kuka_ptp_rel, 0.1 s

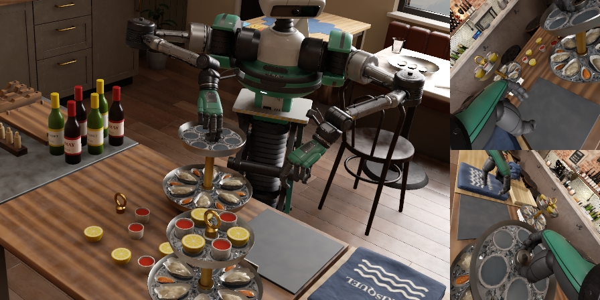R joints 105 65 -99 131 -113 61 -131, 431 -136 267, 2 0 -100, 92 39 1, 30, tips 15 27 124, 24 71 125, 6 72 125, -10 43 56, -22 42 51. L joints 95 52 -98 95 96 -48 -9, 542 143 220, -1 1 -100, -65 76 1, 50, tips 15 -14 125, 24 -79 125, 6 -79 125, -10 -40 66, -21 -39 60. Torso joints 322. Base. Camera 2010 170 1061, -87 -15 -46, -21 97 9

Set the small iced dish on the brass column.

R: PTP_REL {A1 -0.08, A2 0.08, A3 -0.05, A4 0.09, A5 -0.14, A6 -0.05, A7 0.04}
R: GRIP(15.3)
L: GRIP(50.7)
